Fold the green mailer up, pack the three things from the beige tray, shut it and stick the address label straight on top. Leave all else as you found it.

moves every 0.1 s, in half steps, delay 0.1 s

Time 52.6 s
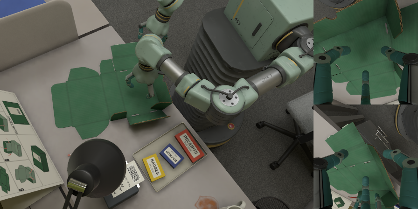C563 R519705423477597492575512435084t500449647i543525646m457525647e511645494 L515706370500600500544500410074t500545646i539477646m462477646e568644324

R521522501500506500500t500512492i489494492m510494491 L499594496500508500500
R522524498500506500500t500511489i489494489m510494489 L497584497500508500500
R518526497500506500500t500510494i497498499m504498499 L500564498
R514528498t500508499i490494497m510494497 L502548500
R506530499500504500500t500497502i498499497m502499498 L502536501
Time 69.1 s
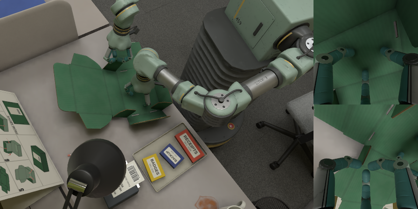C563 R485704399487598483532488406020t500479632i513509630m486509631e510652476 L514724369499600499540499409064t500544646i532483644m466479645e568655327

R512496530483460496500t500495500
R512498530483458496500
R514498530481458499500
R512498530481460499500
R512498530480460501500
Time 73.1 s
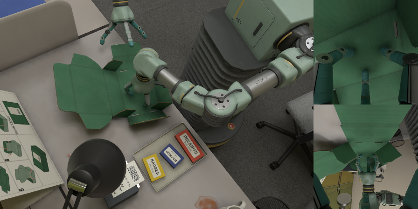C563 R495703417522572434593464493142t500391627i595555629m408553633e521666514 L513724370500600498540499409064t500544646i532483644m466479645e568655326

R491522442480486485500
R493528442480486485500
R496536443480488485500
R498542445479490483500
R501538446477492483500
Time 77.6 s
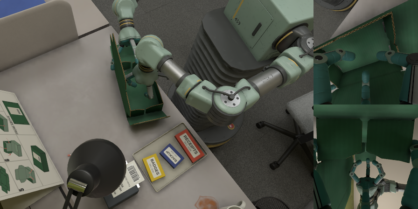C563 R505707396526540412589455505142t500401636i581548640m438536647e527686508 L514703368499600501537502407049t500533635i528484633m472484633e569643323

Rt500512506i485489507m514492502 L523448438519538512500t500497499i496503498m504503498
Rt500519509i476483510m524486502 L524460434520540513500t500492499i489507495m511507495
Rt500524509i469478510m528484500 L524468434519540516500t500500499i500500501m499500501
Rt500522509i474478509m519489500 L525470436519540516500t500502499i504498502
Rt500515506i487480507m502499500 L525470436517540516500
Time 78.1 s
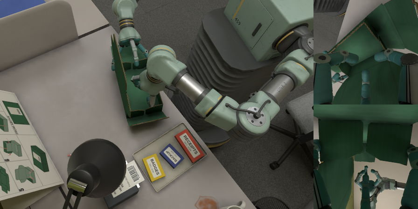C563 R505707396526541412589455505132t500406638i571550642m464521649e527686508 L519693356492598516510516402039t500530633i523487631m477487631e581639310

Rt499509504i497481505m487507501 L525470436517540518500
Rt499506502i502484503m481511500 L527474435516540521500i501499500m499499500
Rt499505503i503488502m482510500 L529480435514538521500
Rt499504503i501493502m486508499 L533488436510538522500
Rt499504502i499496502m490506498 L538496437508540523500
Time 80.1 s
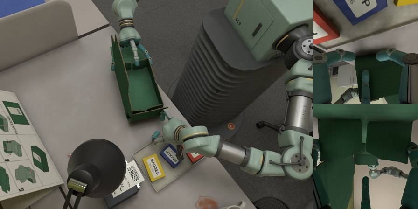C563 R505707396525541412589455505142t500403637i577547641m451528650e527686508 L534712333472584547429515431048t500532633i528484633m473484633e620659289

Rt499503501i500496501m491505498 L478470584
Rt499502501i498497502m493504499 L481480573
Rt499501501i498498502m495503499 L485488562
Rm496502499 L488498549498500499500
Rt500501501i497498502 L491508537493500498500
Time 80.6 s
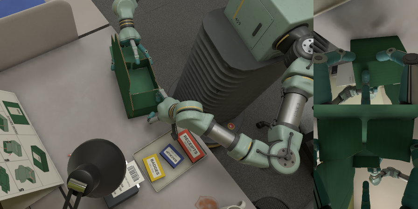C563 R505707396526541412589455505142t500402637i582547639m439535648e527686508 L530707349472584547429515431048t500532633i528484633m473484632e611659292

Rt500503502i493496504m501499500 L495518528486500495500
Rt500506503i489494506m506496501 L497524521480500495500m498499501e461484516
Rt500510505i484491508m513493502 L498526515471498493500e454478520
Rt500515507i477487510m519489502 L499526511465498490500m496498503
Rt500515507i477487510m516491502 L500524506462498487500
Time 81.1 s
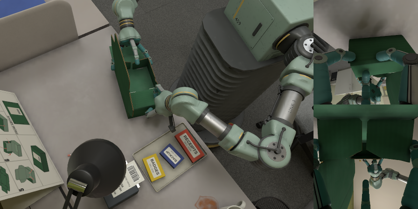C563 R505707396526541412589455505142t500404637i579547640m446531649e527686508 L528711354475590536430509429046t500532633i528484633m474486631e603657295

Rt500517508i477485510m512493499 L501522504460498488500i499500499m498498502
R503496497t500513506i483486508m501499499 L501522504460498488500t500497500i496502499m503501500
Rt500509505i488488507m493504499 L503524503460496490500t500496499i495503498m506503499
Rt500507503i492489506m488507499 L503526503461496493500
Rt500506503i494490505m489507499 L503526503464498497500
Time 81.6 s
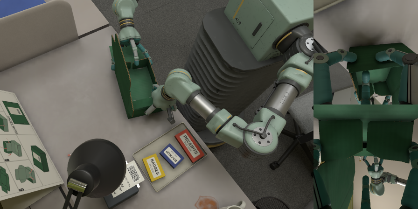C563 R504707397525541412590456505142t500404638i577548641m455526649e527686508 L528716354482598509432495427042t500531632i525486631m475486631e592650301

Rt500505503i494492505m491505499 L502524501472498503500
Ri494493504m493504499 L504524499482500511500
Rt500505503i494495504m494503499 L503522497489500515500
Ri495495503 L505520497494500516500t500497499i497501500m503501500
Rt500505502i495496503m497502499 L505514495t500497499i496501499m504502499
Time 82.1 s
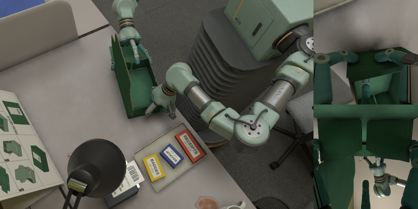C563 R505707397525541412589455505142t500403638i580547640m443533648e527686508 L528720354477597493434480428039t500529632i523488630m476487631e586649305

L505506495t500494499i494503499m506503499
Rt500504502 L505500495i494503498m506503498
Ri495496503m499501500 L505496495t500494499i494503498m507503498
L505494495t500494498i494503498m508504497
L503494495t500494498i493503498m509505497
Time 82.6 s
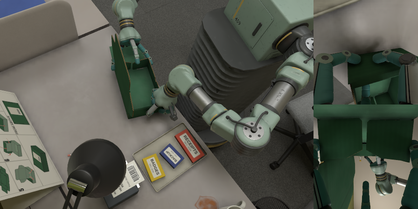C563 R505707396526541412589455505142t500403637i580547640m440535647e527686508 L528721353474596493434477428029t500524631i518491630m479488631e587650304

Rt500505503i493494505m502498501 L503492495t500493497i493503497m510506495
Rt500507504i491493506m505497501 L503490497t500493497i492502497m511506494
Ri491492506m505497501 L502490500i493502496m512506493
L502490501t500494497i493502496m512507493
Rt500505503i494492505m501500500 Li493502496m513507492
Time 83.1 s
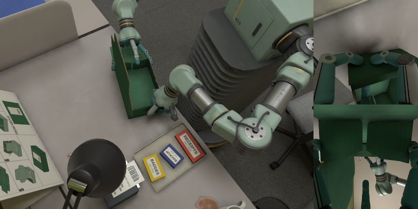C563 R505707396526541412589455505142t500404638i578548641m444532648e527686508 L528720352474596492435477428023t500520631i515494629m480488632e588650303

Rt500504502i495493504m498501499 Lt500494497i492502496m513508492
Ri495493504m497502500 Lt500494496m514508491
Ri496494504m496502500 Lt500493496i492502495m514509490
Rt500504502i496494503 L502498500m515509490
Ri496495503m498501499 Lt500493496i492501495
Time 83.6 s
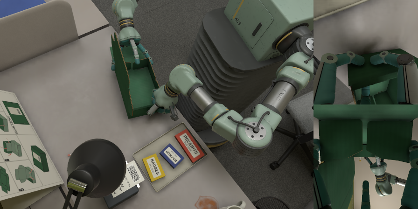C563 R505707396526541412589455505142t500404638i580548640m441534648e527686508 L528720352474596492435477428020t500519630i513496628m481489632e588649303

Rt500503502 L505504503
L511514510498494500500t500496498i496499498m511507493
L512518514498492500500t500497498i497499499m510506493
Lt500500501i501496502m506504497
Ri494496504 L504504509500498500500t500505502i507493504m499500500
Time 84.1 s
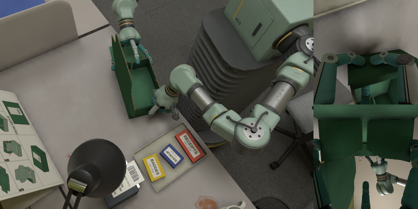C563 R505707396526541412589455505142t500403638i582548640m440535647e527686508 L529721353474596491437476426020t500519630i513497627m481489631e588651304

L504504509t500506502i509492505m497498501
L502502508t500506502i509491504m497497501
Lt500504502i506492503m498498501
Ri493496504m501500500 Lt500496500i497500499m502501499
Ri492496505 L502498500t500492498i490505496m506503497
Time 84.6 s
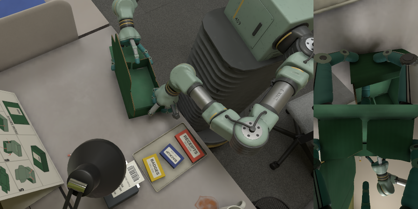C563 R505707396526541412589455505142t500403638i582548640m440535647e527686508 L529722354474596491437476426036t500526633i523487633m478487632e587651304

Rm501499501 L503496497t500488495i484509491m512507493
L503496497t500484491i481511487m518510488
L504496499t500484490i482509487m520512485
L504494499t500487492i487504492m520512485
Rt500504502i492494505m501500500 Lt500488494i490500497m520514485
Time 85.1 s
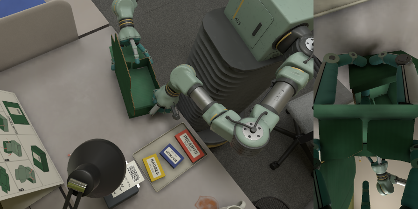C563 R505707397526541413589455505142t500403638i581549640m441534648e527686508 L530722353474596491438476425015t500516629i509500624m482488631e587651304

Ri491494505 Lt500489495i492498500m521514484
Li492497500m521515483
hold
Ri492494505m501499500 Lt500490493i492496498m521515481
Ri491493505
Li493495499m519515481
Ri493494505
Ri494495504m499501499 Lt500491493i493493500
L501500504
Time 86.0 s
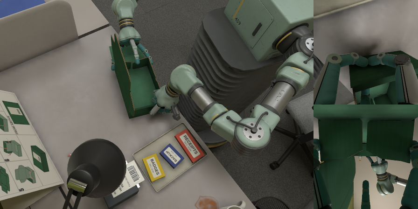C563 R505707397526541413589455505142t500403638i580548640m442533648e527686508 L530722353474596491438476425012t500514630i508501626m483489633e588651304

Ri494495504m498501500 L501502504i494492500m518516481
Rt500503502i495495504m498501500 L501504504i494491501
L503504503
Ri494496504 L503504503i494491502
L503506503m518517480
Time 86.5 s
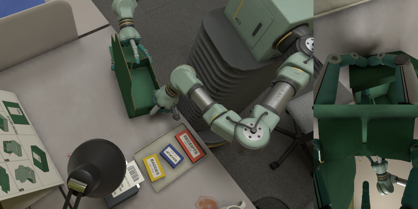C563 R505707397526541413589455505142t500403638i582547639m440535647e527686508 L530722353474596491438476425012t500513630i508500627m483489632e588651304

hold
Ri492496505
Rt500504502i491496505m501499500 Li494490501
Rt500505502i490495505m502499500
hold
Ri490495506m502499501
Rt501506504i488493507m504497501 L503500503
Rt501508504i485492508m506496501 L503492503i494489501m517518480
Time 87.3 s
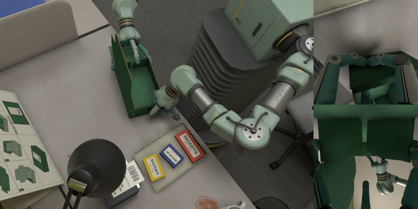C563 R505707397526541413589455505142t500404638i581548640m442534647e527686508 L530722353474596491438476425011t500513629i508499628m483489632e588652304

Rt501507504m505497501 L503484503
Rt501505502i489493506m501500500 L503476503
Rt501504502i492492505m497502499 L501476504t499493495i492493497m519514481
Ri494493505m495503499
Rt500504502i495493504m495503499 L501488504
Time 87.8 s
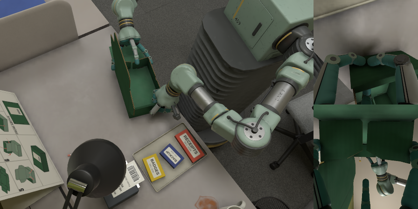C563 R505707397526541413589455506142t500404638i579549640m446531648e527686508 L530720353474596491438477425012t500513629i510496631m482493631e588650304

Rt500504502i495494504 Lt499493495i491494496m520513480
Rt500503502i494495504m497502500
Ri494495504
Ri495495504 Lt499492495i490495495m521513479
Lm522513479
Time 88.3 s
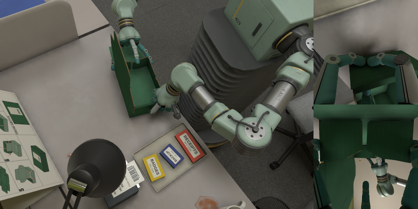C563 R505707397526541413589455505142t500403638i581548640m440535647e526686508 L530719353474596491437476426012t500513629i510496630m482493630e588649304

hold
Rt500504502i491495505m502499500 Lt499493496m521512480
Rt500505502i489494506m504498500
Rt500506503i488493507m505497501 L501502504
Rt500504502i492494505m503498500 L501508504t499493496i489496495m522512479
R506496492498498500500t500501501i498498502m499501500 L501514504
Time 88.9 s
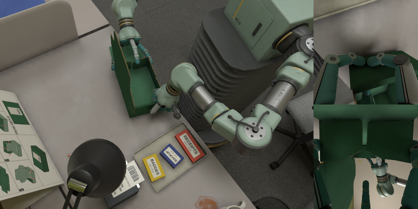C563 R505707397526541413589455505142t500404638i580548640m443533648e526686508 L530719353474596491438476426012t500512629i510496630m482493630e588649304

R507494488498494500500t500499499i502500499m496502499 L501514504
R507494488498494500500t500498498i503501498m495503500 L501512504
Rt500497498i503501498m495503500 L501510504
Rt500496497i502501498m495503500 L500508502t499494496m521511480
R501496504t500500499i500500499m493504500
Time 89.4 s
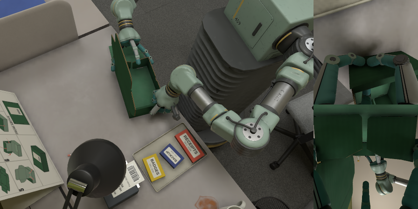C563 R505707395529541414589455508142t500400635i585550637m439536647e526686506 L530722353474596491438476426012t500512629i510495630m483493630e588652304

R494492533502500501500t500495495i507504494m480511491
R485484562509500502500t500492493i510506492m476514486 Lt499495497m522511480
R483468572518500506500t500495496i507503495 Lt499495498i489497495m521510482
R490456565527500510500t500501501i500499500m489506492
R497448552534500510500t500504503i496497503
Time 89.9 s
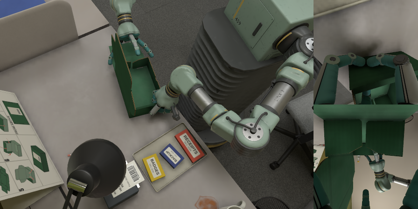C563 R503705403528544415589456507142t500392628i594555630m415549637e526682511 L530723353474596491437476426011t500511628i509495630m483493630e588652304

R499444546538500511500 Lt499496498m522510481
R500442541538500511500
R500446539535500510500t500501501
R501460527525500508500
hold
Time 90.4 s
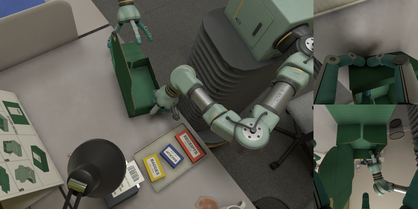C563 R502694413524566429593462496142t500397632i590552633m411551633e522666516 L530723353474596491437476426011t500511628i509495630m483493630e588652304

Lt499496498i488498494
R502496501
hold
hold
hold
Lt499496499i488498493m522509481
R504496499
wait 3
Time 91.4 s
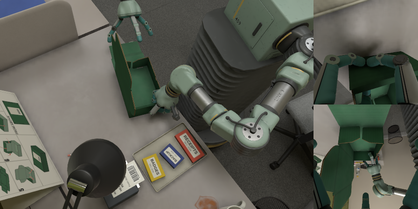C563 R502692415523571433593465494142t500397632i590552633m411551633e521662516 L530723353474596491437476426011t500511629i509495629m483493629e588652304

hold
Rt500503503i497498503m502499502 Lt499497499m523508481
Rt500509508i491495508m508495507
Rt500516512i485492511m514492511
Rt500518511i484491511m516491511
Lt499497499i487499492m523507481
Rt500506503
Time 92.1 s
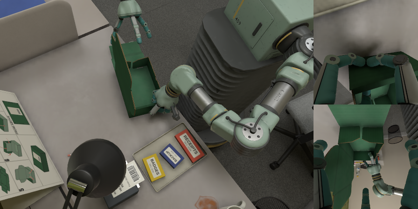C563 R502692415523571433593465494142t500412644i577545643m422545643e521662516 L530723353474596491438476426011t500511629i509495629m483493629e588652304

hold
hold
R505498486504500501500t500504500i496497500m504498500
R508500475509500504500t500505500i495497500m505497500 Lt499498500
R510502465514500505500m504498500
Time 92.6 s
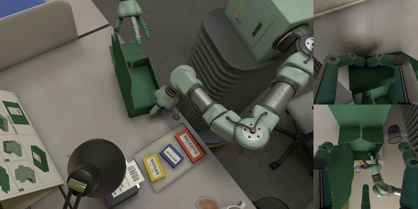C563 R502692415523571433593465494142t500419647i570540647m430541647e521662516 L530723353474596491438476426010t500511629i509495629m483493629e588652304

R509504461514500505500t500503500i496498500m504498500
R509502461514500505500t500503500i495498500m504498500 Lt499498500
R509504461514500505500t500503500i496498500m504498500 Lt499498500
R510502460514500505500t500503500i496498500m504498500 Lt499498500m524506482
R510504460516500504500t500503500i496497500m504498500 Lt499498499i486499491m524506481
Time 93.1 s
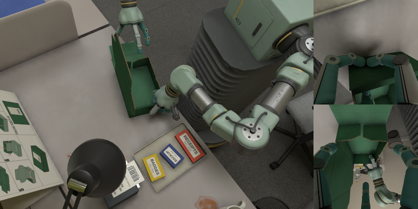C563 R504693408520578440594468491130t500426647i562536647m437537647e517660507 L530723353474596491438476426010t500511629i509495629m483493629e588652304

R511502462516500504500t500503500i496497500m504498500 Lt499498500
R509504463514500507500t500503500i496497500m504498500 Lt499498500m523506482
R511502462514500507500t500503500i496498500m504497500 Lt499499500
R510504460514500505500t500503500i496498500m504497500 Lt499499500
R509502461514500505500t500503500i496498500m504497500 Lt499499500m524506481
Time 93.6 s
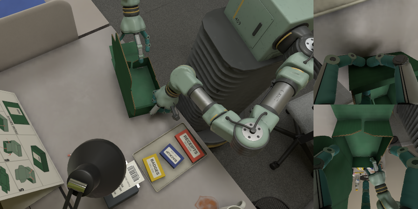C563 R506695400518584449595473488117t500431647i556532647m443533647e513657497 L530723353474596491438476426010t500511628i509495629m484492629e588652304

R509504461514500505500t500504500i496498500m504498500 Lt499499500
R509502463514500505500t500504500i496497500m504498500 Lt499499500m523506482
R511504462514500505500t500504500i496497500m504498500 Lt499499500
R509502463514500505500t500504500i496497500m504498500 Lt499499501i486500491
R511504462514500505500t500504500i495498500m504497500 Lt499499501m524506482
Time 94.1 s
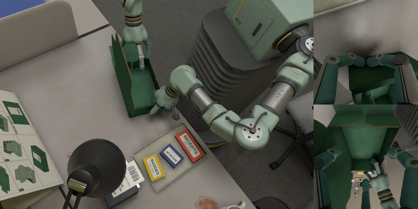C563 R507696392515589458596477486105t500437647i551529647m449530647e510654485 L530723353474596491437476426010t500511628i509495629m484492629e588652304

R509504461514500505500t500504500i495498500m504497500 Lt499499500m524506481
R510504460514498507500t500504500i495498500m504497500 Lt499499500m524505482
R510504460514500507500t500504500i496497500m504498500 Lt499499500m523505482
R510502460514500505500t500504500i496497500m505498500 L504502501t499499500
R510502460514500505500t500504500i496497500m505498500 Lt499499500m524506481
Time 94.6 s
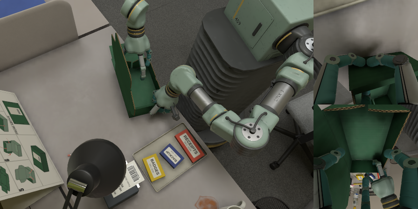C563 R509697384512594467597482484091t500443647i544526646m454526647e510650473 L530723353474596491437476426010t500511629i509496629m485492629e588652304

R510504460513500503500t500504500i496498500m504498500 Lt499499500
R510504460511500503500t500504500i495498499m504497500 Lt499499500i486500490
R510504460509500504500t500504500i496498498m504497499 Lt499499500m523505482
R510502460t500504500i496498497m504497498 Lt499499501
R510502460505498503500t500505499i495497494m504498496 Lt500493495i488506490m516509489
